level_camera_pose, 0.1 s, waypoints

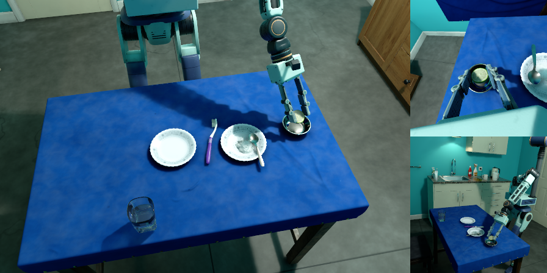R 301 772 655, 35 75 -57, -84 -1 -54, 45. Camera 1609, -1 81 59, 100 1 0
R575693414535575443416499446045

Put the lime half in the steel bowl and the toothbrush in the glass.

R576696414535575443416499446044
